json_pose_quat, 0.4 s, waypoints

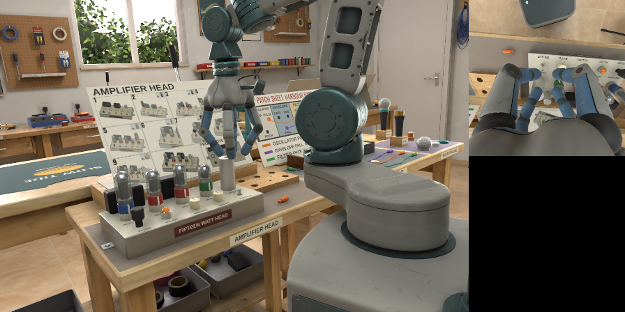R 414 -79 157, 0 0 -100, 85 52 0, 36, tips 0 -28 158, 28 0 158, 0 27 157, -27 0 157. Base. Camera -30 525 306, 57 -79 -22, -82 -58 -7
{"arm": {"position": [0.414, -0.079, 0.157], "rotation": [0.001, 0.488, 0.873, 0.001], "gripper": 0.036, "thumb": [0.000, -0.028, 0.158], "index": [0.028, 0.000, 0.158], "middle": [0.000, 0.027, 0.157], "ring": [-0.027, 0.000, 0.157]}, "base": [0.000, 0.000, 0.000]}

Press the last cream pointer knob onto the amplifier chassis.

{"arm": {"position": [0.369, -0.215, 0.146], "rotation": [0.000, 0.689, 0.725, -0.001]}}
